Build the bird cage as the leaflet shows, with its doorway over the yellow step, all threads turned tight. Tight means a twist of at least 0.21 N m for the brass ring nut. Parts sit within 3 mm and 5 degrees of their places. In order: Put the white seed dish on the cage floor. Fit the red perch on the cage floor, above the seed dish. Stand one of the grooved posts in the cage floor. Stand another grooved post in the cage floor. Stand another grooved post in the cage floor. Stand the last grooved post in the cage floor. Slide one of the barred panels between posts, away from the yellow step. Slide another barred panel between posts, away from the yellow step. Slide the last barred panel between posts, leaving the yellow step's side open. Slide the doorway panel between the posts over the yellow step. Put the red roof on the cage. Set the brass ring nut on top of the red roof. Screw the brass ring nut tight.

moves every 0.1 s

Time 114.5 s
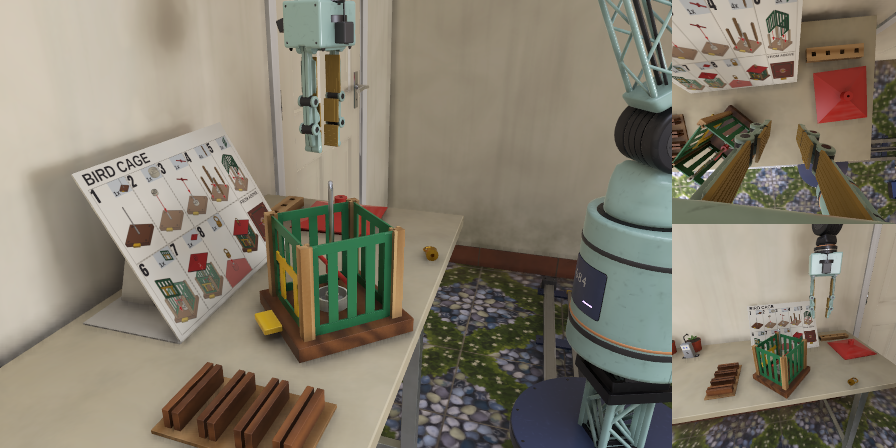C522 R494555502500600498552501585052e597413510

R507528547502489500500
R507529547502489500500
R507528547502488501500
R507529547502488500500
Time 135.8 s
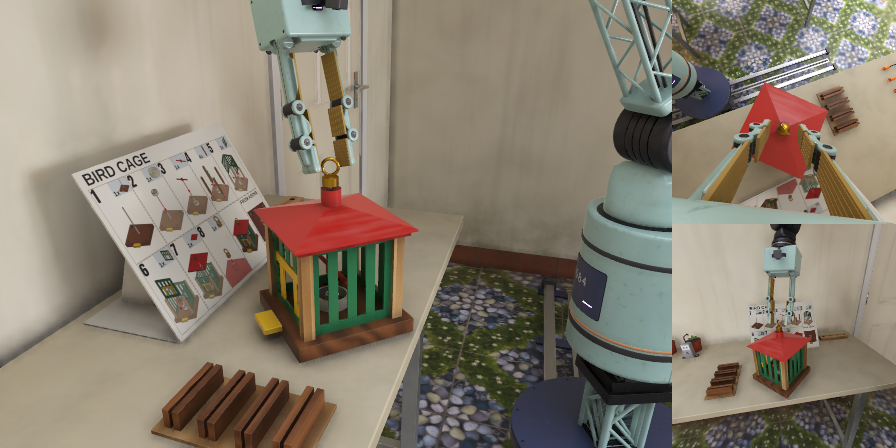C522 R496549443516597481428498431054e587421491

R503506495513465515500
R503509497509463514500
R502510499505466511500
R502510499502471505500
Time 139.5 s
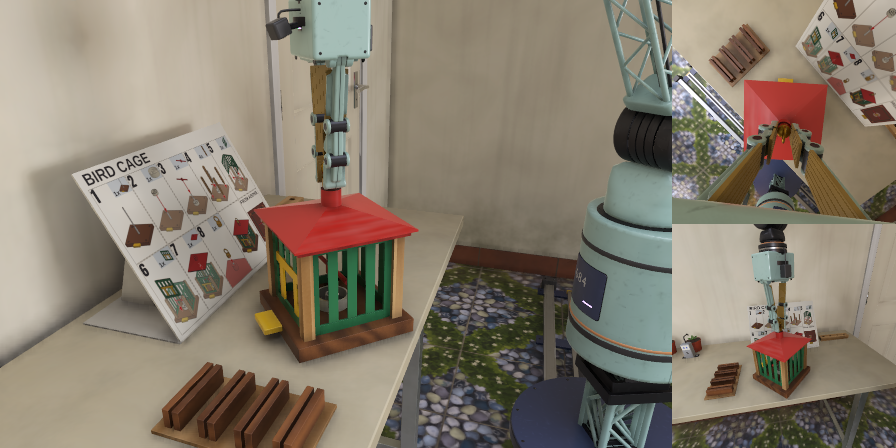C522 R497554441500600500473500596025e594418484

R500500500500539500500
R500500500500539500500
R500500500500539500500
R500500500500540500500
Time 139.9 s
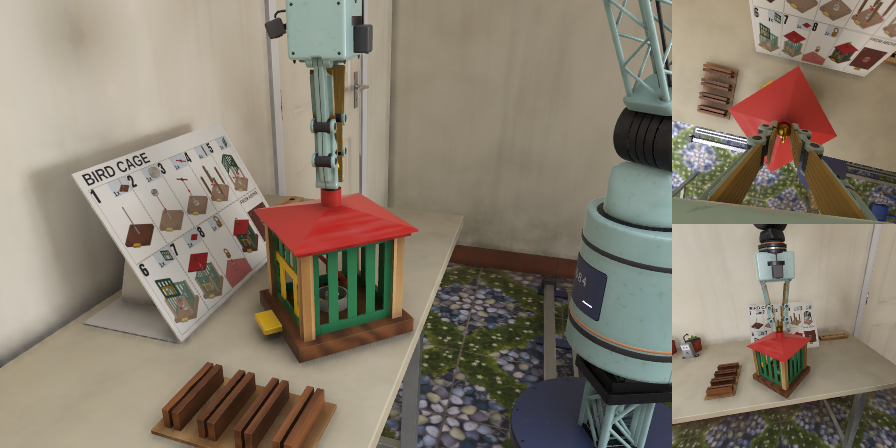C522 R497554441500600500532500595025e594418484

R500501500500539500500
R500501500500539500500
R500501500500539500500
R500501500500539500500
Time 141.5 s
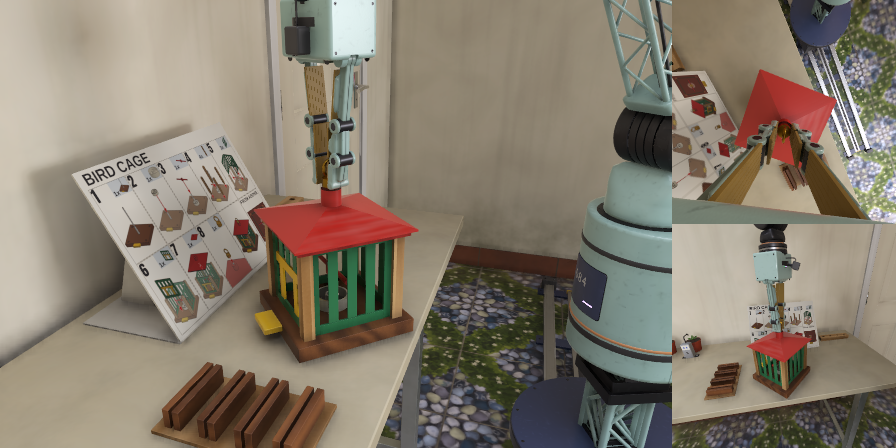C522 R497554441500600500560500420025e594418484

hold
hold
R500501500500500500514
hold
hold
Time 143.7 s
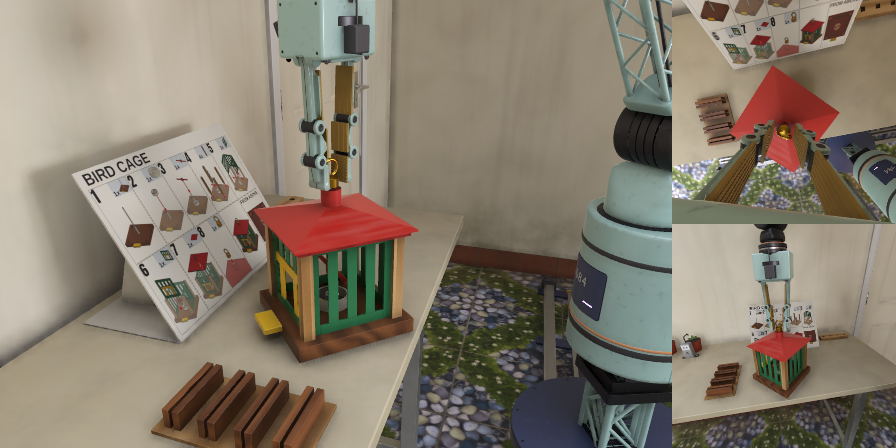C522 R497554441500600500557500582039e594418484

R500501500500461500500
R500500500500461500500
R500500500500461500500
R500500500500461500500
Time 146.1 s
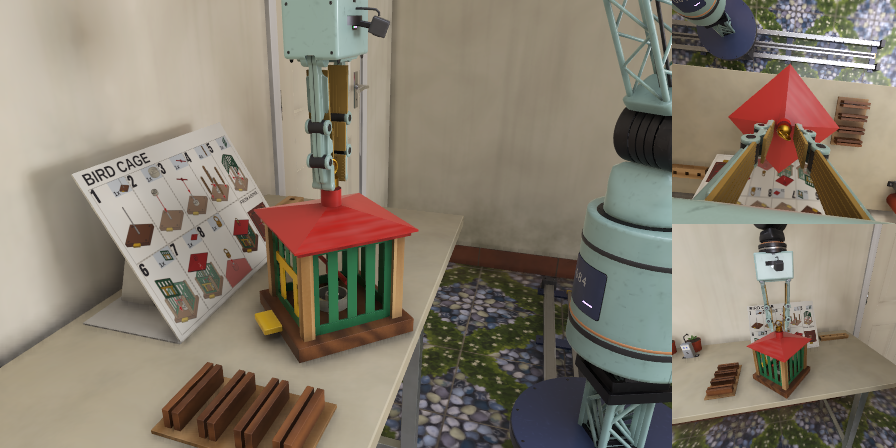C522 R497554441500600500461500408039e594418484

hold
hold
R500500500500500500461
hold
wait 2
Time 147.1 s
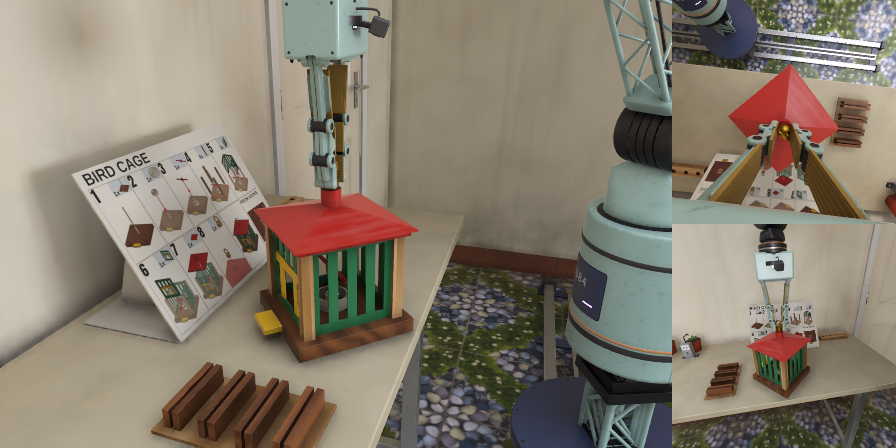C522 R497554441500600500463500407024e594418484

R500500500500509500500
R500500500500525500500
R500500500500536500500
R500500500500539500500
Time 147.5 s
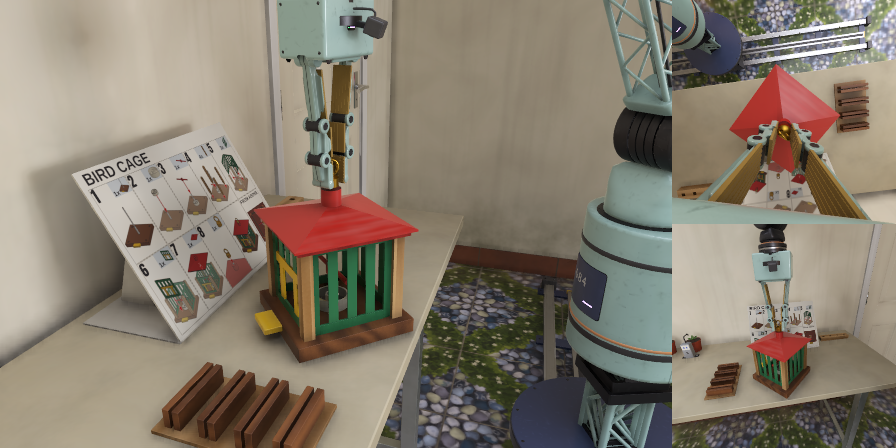C522 R497554441500600500435500424024e594418484

R500500500500539500500
R500500500500539500500
R500500500500539500500
R500500500500539500500
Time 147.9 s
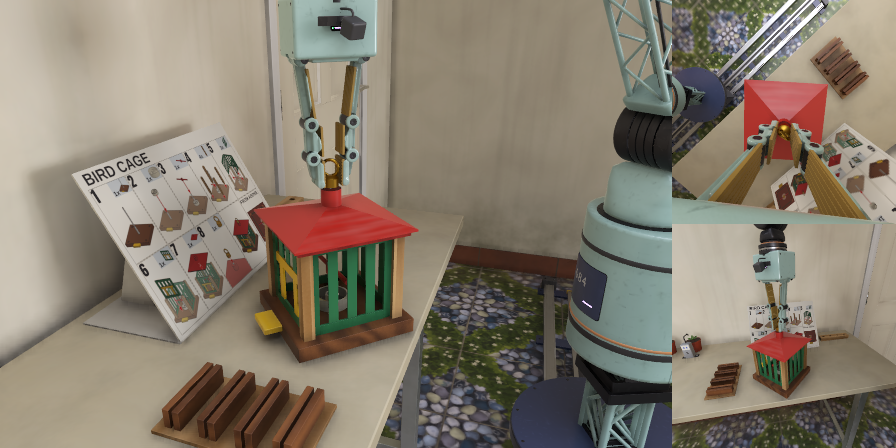C522 R497554441500600500404500473024e594418484

R500500500500539500500
R500500500500539500500
R500500500501540500500
R500500500501540500500
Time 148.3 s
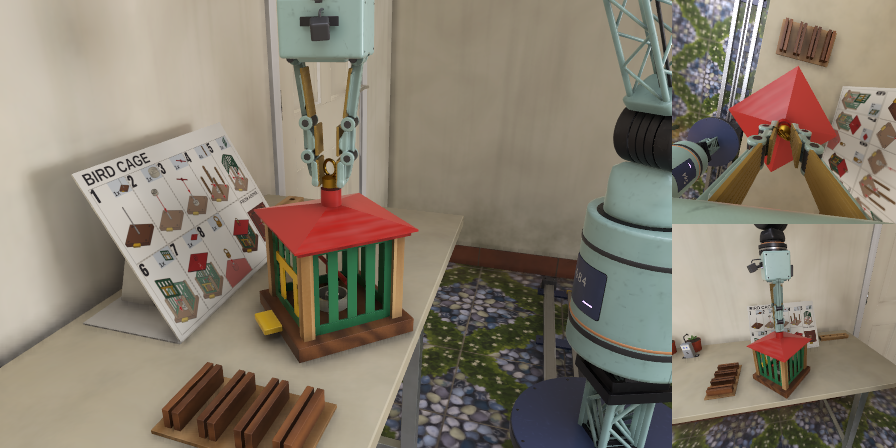C522 R497554441500600500405500532024e594418484

R500500500500539500500
R500500500500539500500
R500500500500539500500
R500500500500539500500
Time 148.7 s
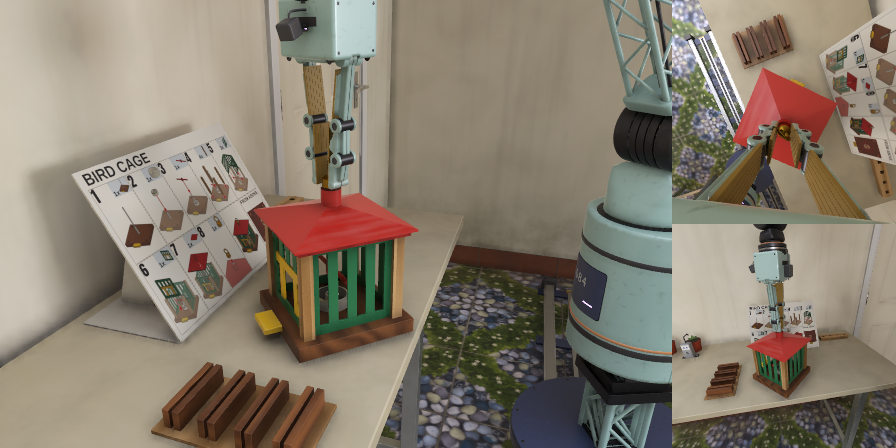C522 R497554441500600500434500575024e594418484

R500500500500539500500
R501500500500539500500
R501500500500539500500
R501500500500539500500
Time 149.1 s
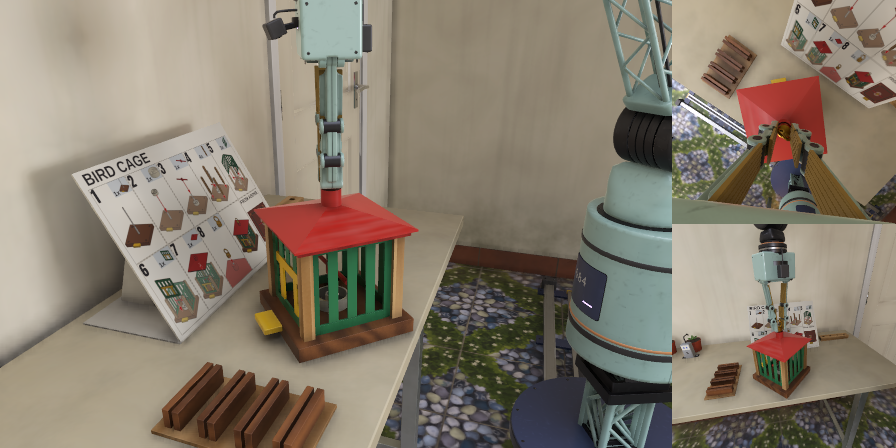C522 R497554441500600500495500600024e594418484

R500500500500539500500
R500500500500539500500
R501500500500540500500
R501500500501540500500
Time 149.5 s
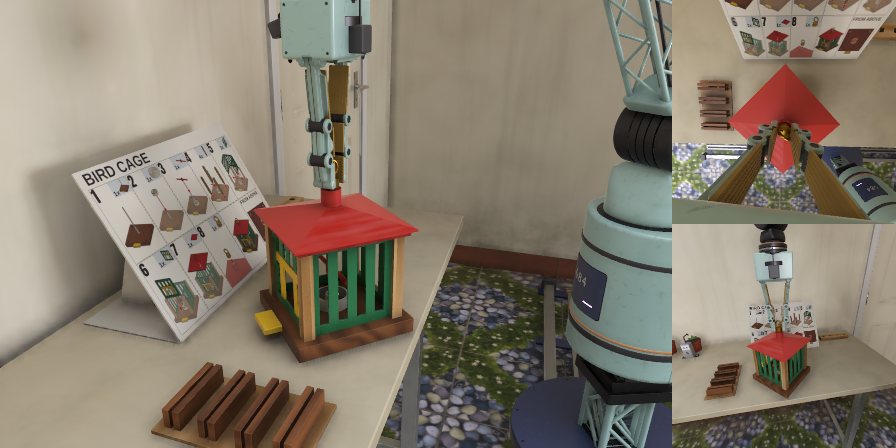C522 R497554441500600500552500585024e594418484

R500500500501539500500
R500500500500539500500
R500500500500539500500
R500500500500539500500
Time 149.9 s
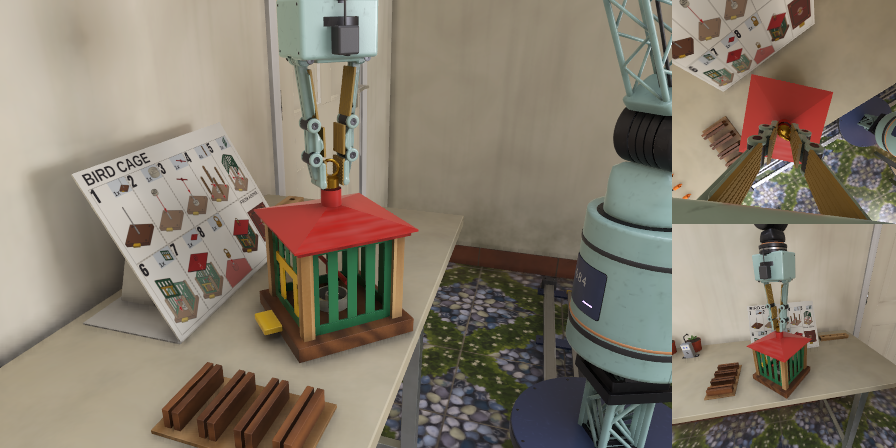C522 R497554441500600500591500541024e594418484

R500500500500539500500
R500500500500539500500
R500500500500539500500
R500500500500539500500
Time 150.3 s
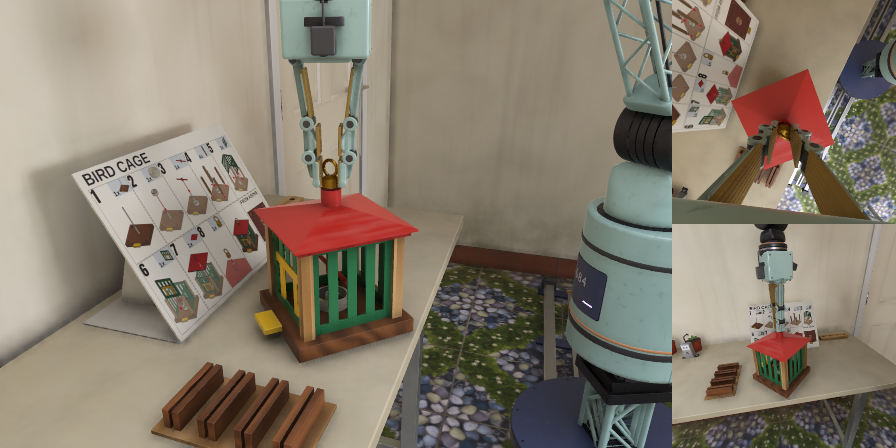C522 R497554441500600500599500483024e594418484

R500500500500539500500
R500500500500540500500
R500500500500536500500
R500500500500529500500
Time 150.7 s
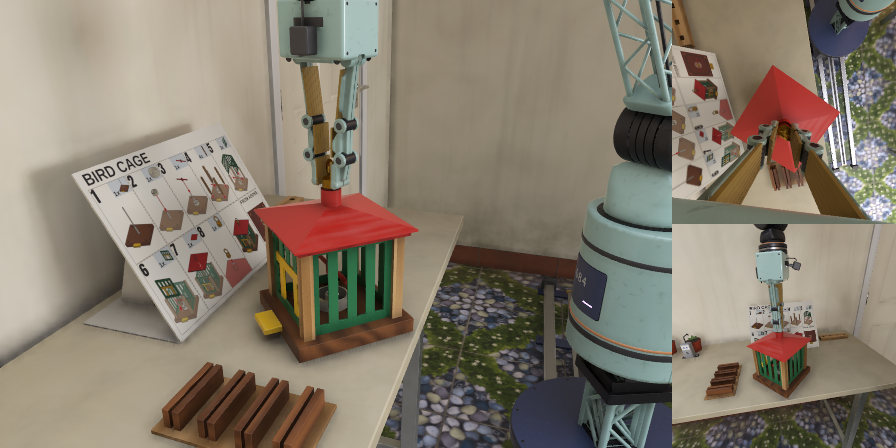C522 R497554441500600500573500432024e594418484

R500500500500519500500
R500500500500509500500
hold
hold
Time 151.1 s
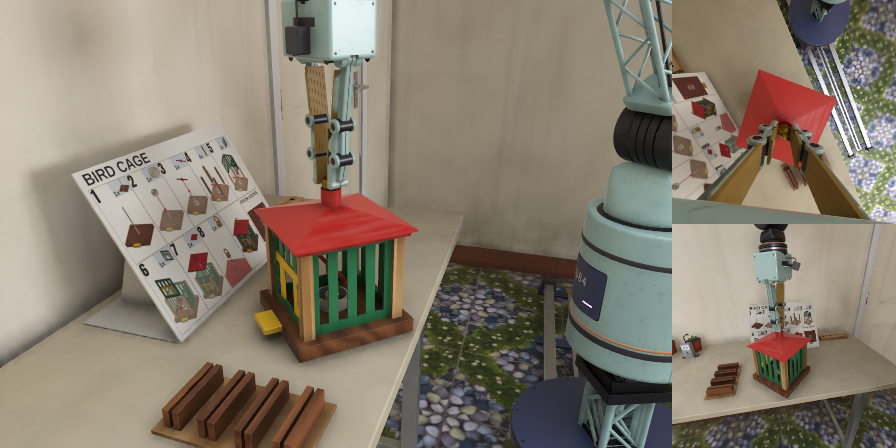C522 R497554441500600500560500420024e594418484

R500500500500500500514
hold
hold
hold
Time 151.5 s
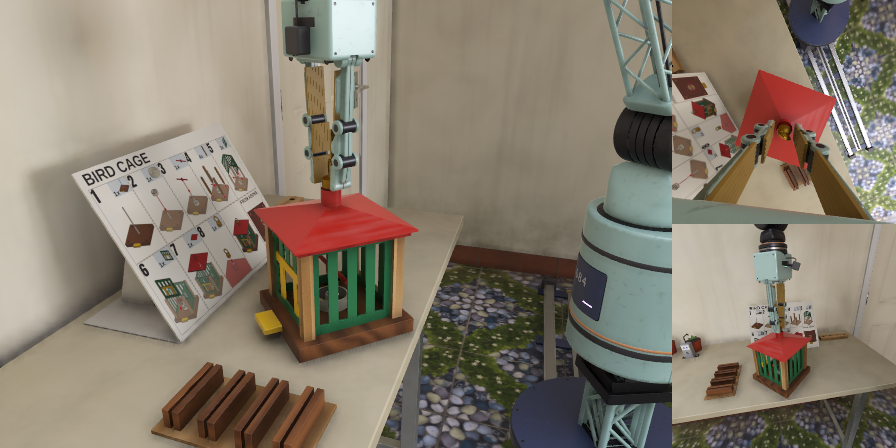C522 R497554441500600500559500420038e594418484

R500500500500497500500
R500500500500483500500
R500500500500468500500
R500500500500462500500
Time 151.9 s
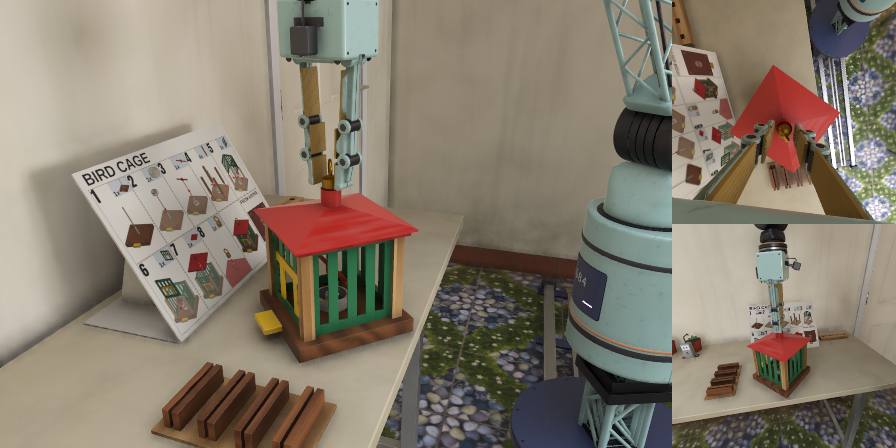C522 R497554441500600500582500443038e594418484

R500500500500461500500
R500500500500461500500
R500500500500461500500
R500500500500461500500
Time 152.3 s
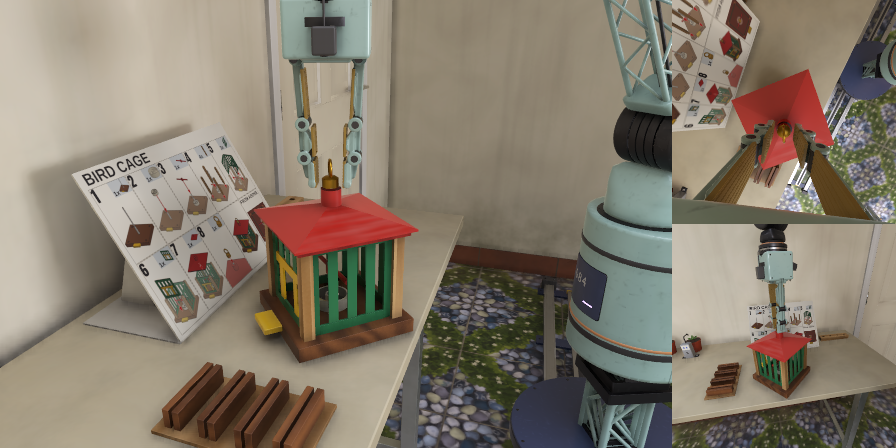C522 R497554441500600500600500499038e594418484

R500500500500461500500
R500500500500461500500
R500500500500461500500
R500500500500461500500
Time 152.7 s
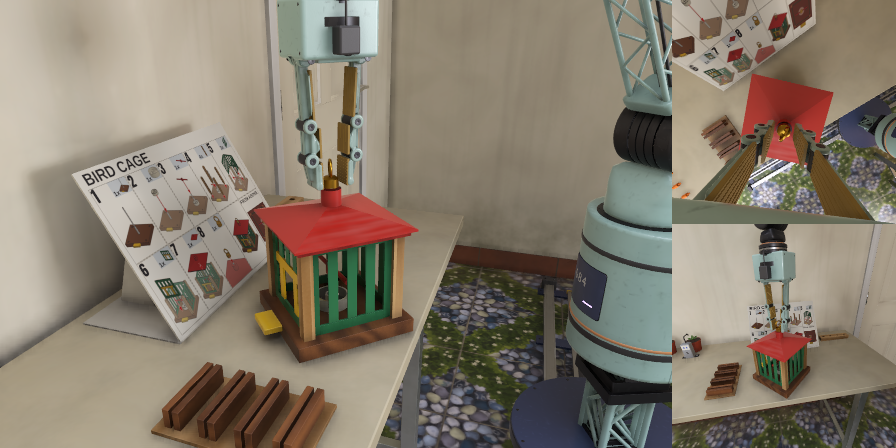C522 R497554441500600500587500549038e594418484

R500500500501461500500
R500500500501461500500
R500500500500461500500
R500500500500461500500
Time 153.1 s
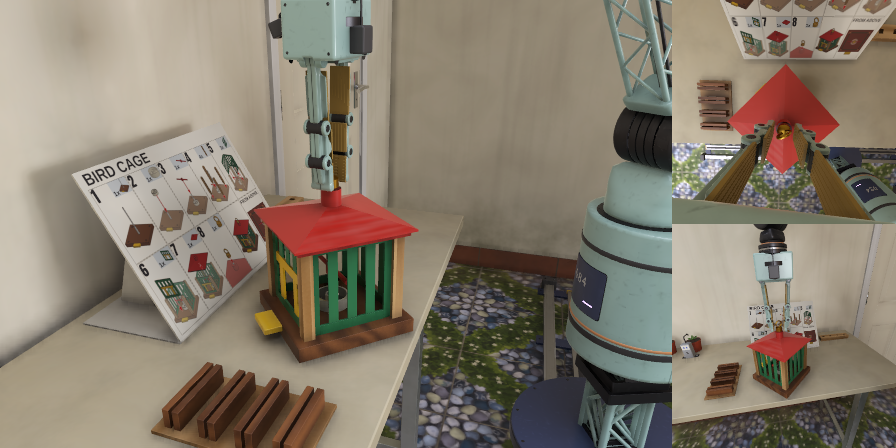C522 R497554441500600500538500592038e594418484

R500500500500461500500
R500500500500461500500
R500500501500461500500
R500499500500461500500
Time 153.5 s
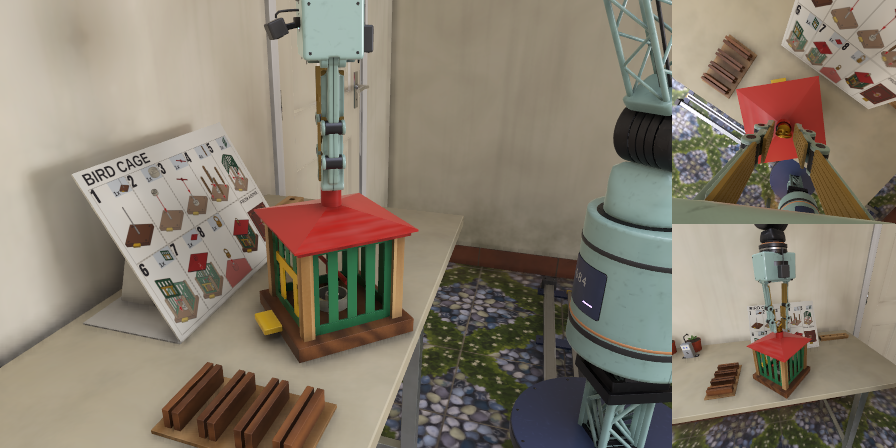C522 R497554441500600500480500598038e595418484

R500500500500462500500
R500500500500462500500
R500500500500461500500
R500500500500461500500
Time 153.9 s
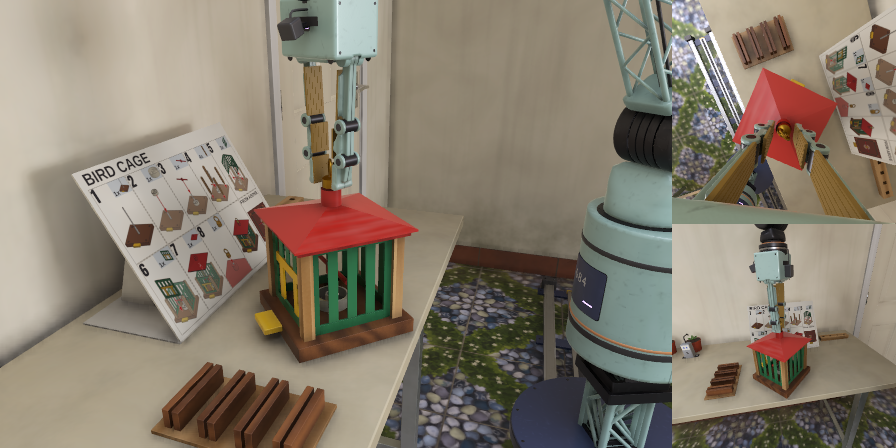C522 R497554441500600500429500570038e595418484

R500500500501461500500
R500500500501461500500
R500500499500461500500
R500500500500461500500
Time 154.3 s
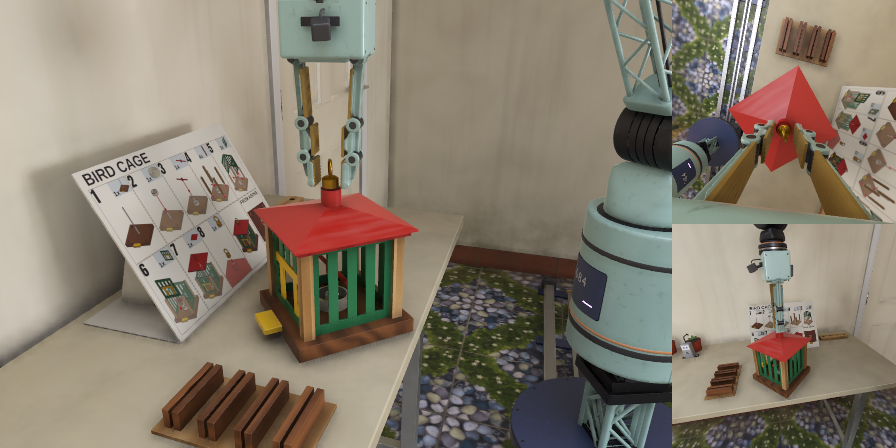C522 R497554441500600500402500518038e595418484

R500500500500461500500
R500500500500461500500
R500500500500461499500
R500499500500461499500
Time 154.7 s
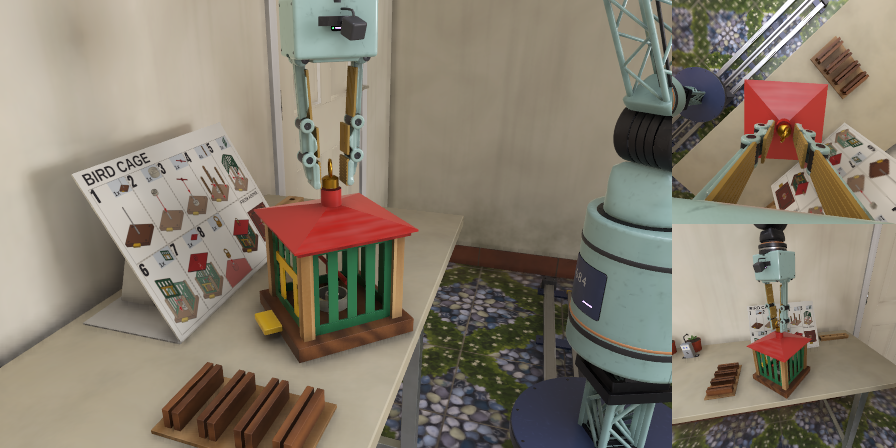C522 R497554441500600500409500459038e594418484

R500500500500461500500
R500500500500461500500
R500500500500463500500
R500500500500468500500
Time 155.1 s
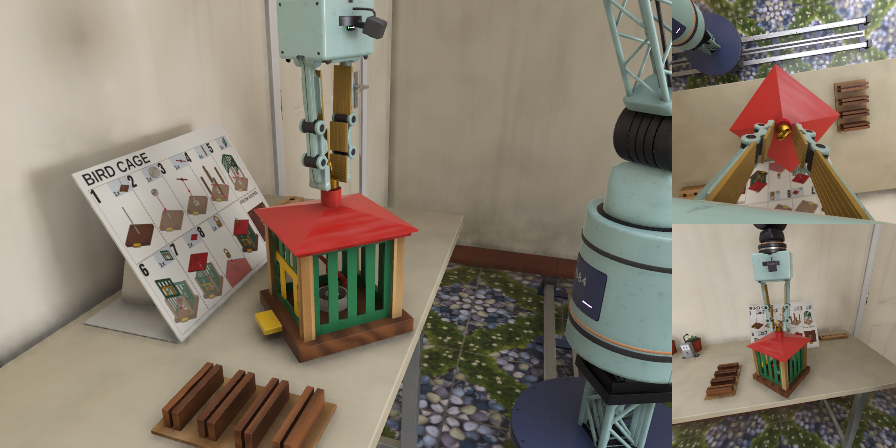C522 R497554441500600500445500416038e594418484

R500499500500475500500
R500500500500486500500
hold
hold
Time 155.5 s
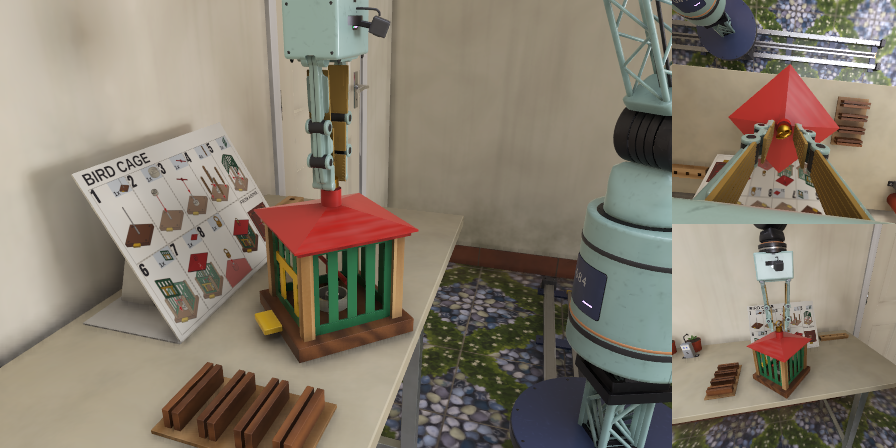C522 R497554441500600500461500408038e594418484

hold
R500500500500500500461
hold
hold
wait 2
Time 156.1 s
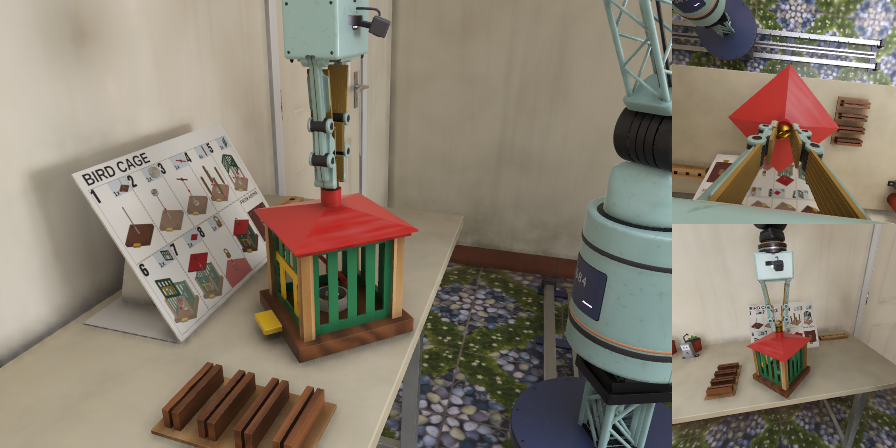C522 R497554441500600500461500408025e594418484

hold
R500500500500509500500
R500500500500525500500
R500500500500536500500
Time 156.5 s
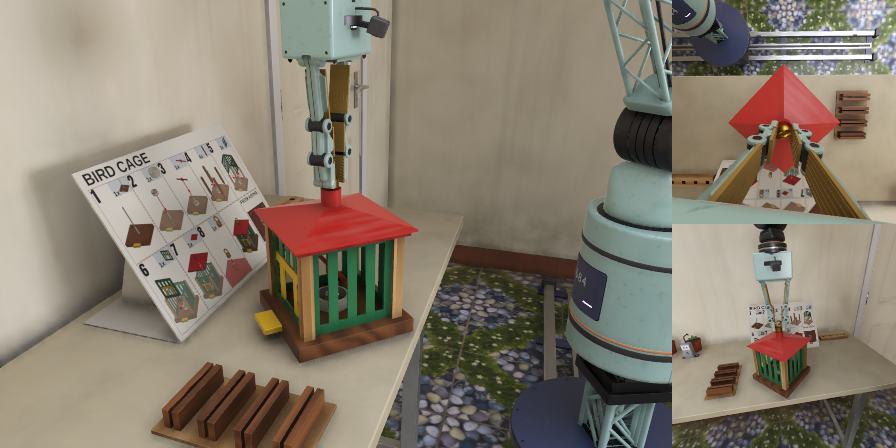C522 R497554441500600500452500412024e594418484

R500500500500539500500
R500500500500539500500
R500500500500539500500
R500500500500539500500
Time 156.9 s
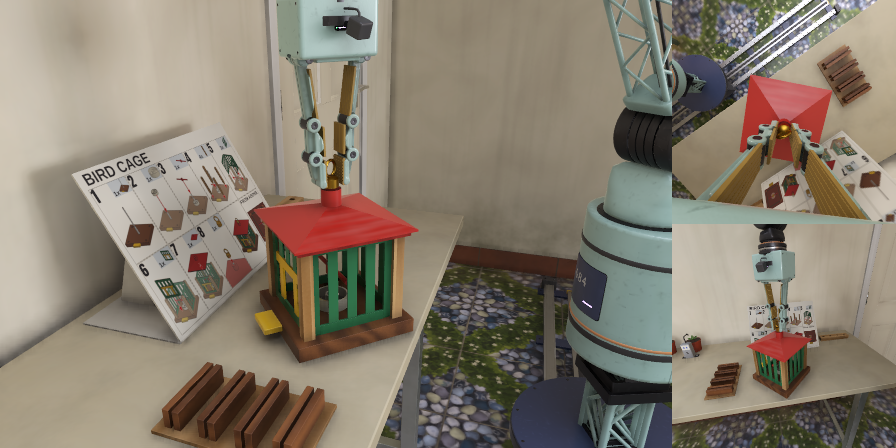C522 R497554441500600500408500461024e594418484

R500500501500539500500
R500500501500539500500
R500500500500539500500
R500500500500539500500
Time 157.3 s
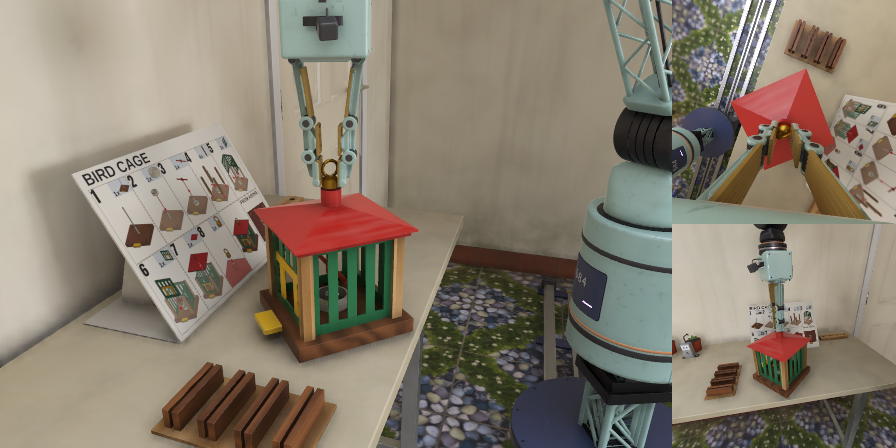C522 R497554441500600500402500519024e594418484

R500500500500539500500
R500500501501539500500
R500500501501539500500
R501500500500539500500
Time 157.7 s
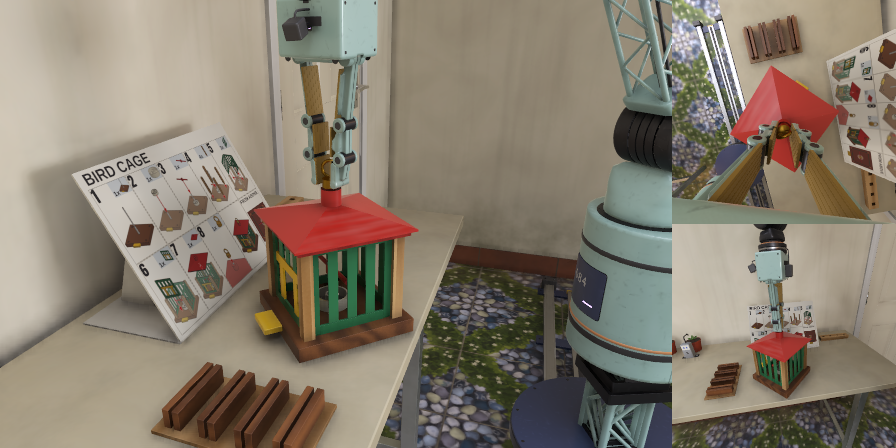C522 R497554441500600500429500571024e594418484

R501500500500539500500
R501500500501539500500
R501500500500539500500
R501500500500539500500
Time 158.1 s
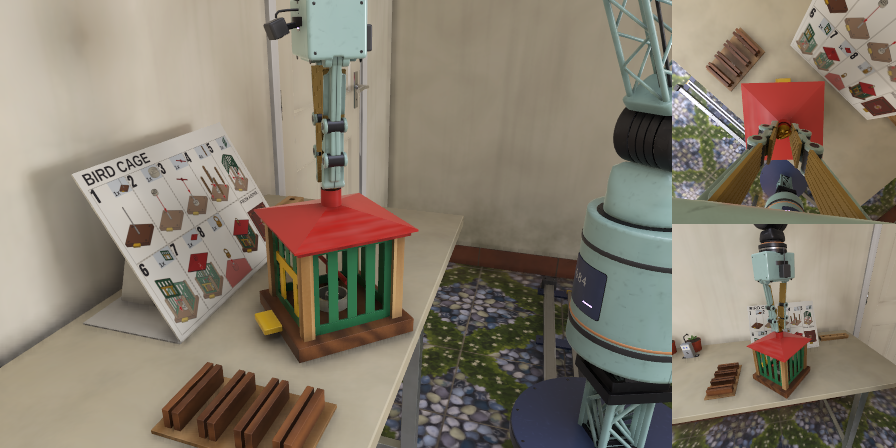C522 R497554441500600500481500598024e594418484

R501500500501539500500
R501500500500539500500
R501501500500539500500
R501501500501539500500
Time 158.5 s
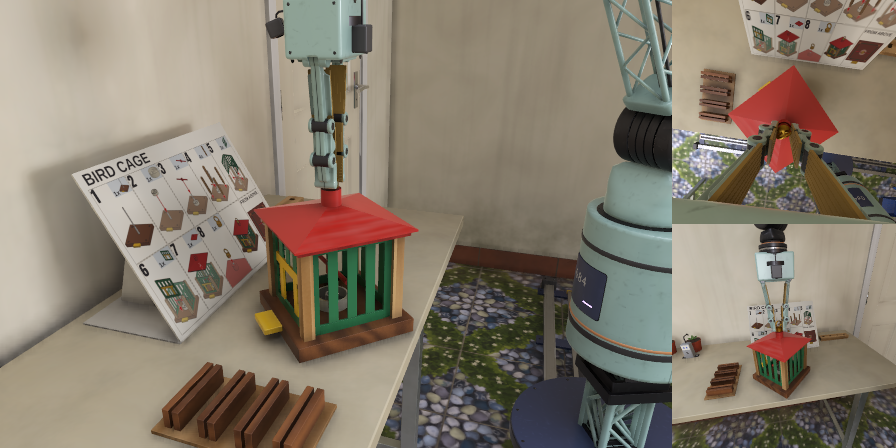C522 R497554441500600500540500592024e594418484

R501501500500539500500
R501501500500539500500
R501501500500539500500
R501501500500539500500
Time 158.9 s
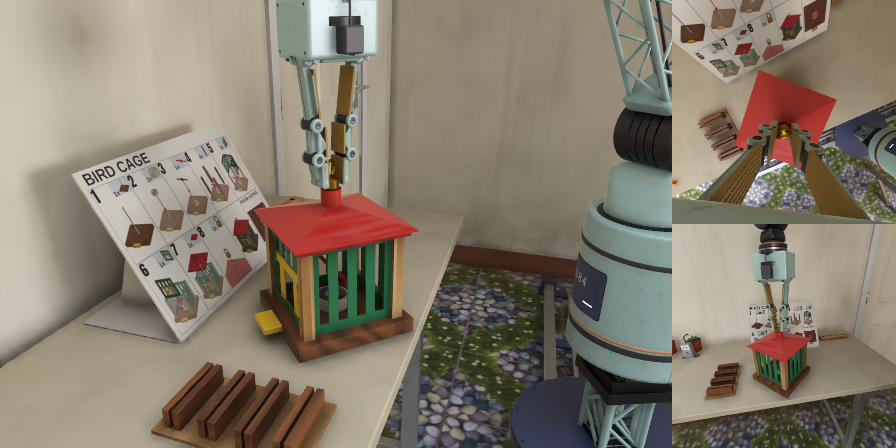C522 R497554441500600500584500554024e594418484

R500501500500539500500
R500501500500539500500
R500501500500539500500
R500501499500539500500
